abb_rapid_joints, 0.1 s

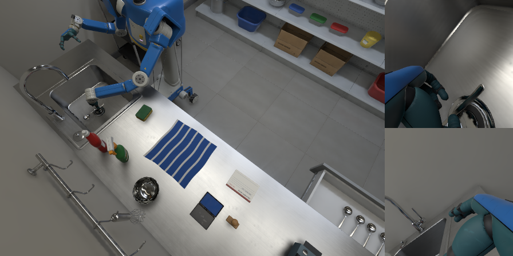R joints -6 24 32 118 93 -63 37, 485 -315 1012, 28 95 -10, 96 -29 -1, 96, tips 15 -12 123, 21 106 124, 4 106 125. L joints 55 22 -46 57 73 -63 -61, 664 36 767, 17 13 -98, -7 99 12, 17, tips 17 -24 106, 17 -70 107, 6 -44 75. Torso joints 575. Base. Camera 738 1041 1951, -32 -28 -90, -66 75 1
T_ROB_R: MoveAbsJ [-6.1,24.5,31.6,117.9,92.8,-63.2,37.1], vmax, fine, tool0;
T_ROB_R: g_MoveTo 96.0;
T_ROB_R: Set_thumb [15.0,-12.0,123.1];
T_ROB_R: Set_index [21.2,105.6,124.3];
T_ROB_R: Set_middle [4.0,106.3,125.3];
T_ROB_L: MoveAbsJ [54.5,22.0,-45.6,57.1,72.8,-62.7,-60.6], vmax, fine, tool0;
T_ROB_L: g_MoveTo 17.4;
T_ROB_L: Set_thumb [17.1,-24.4,106.1];
T_ROB_L: Set_index [17.2,-69.9,107.4];
T_ROB_L: Set_middle [6.4,-43.6,74.5];
Set_torso [575.4];
Set_base [0.0,0.0,0.0];

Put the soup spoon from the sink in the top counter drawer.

T_ROB_L: MoveAbsJ [54.9,21.4,-45.4,55.4,73.5,-63.2,-61.0], vmax, fine, tool0;
T_ROB_L: g_MoveTo 17.1;
T_ROB_L: Set_thumb [16.7,-24.8,106.8];
T_ROB_L: Set_index [17.1,-70.1,107.5];
T_ROB_L: Set_middle [6.4,-43.6,74.6];
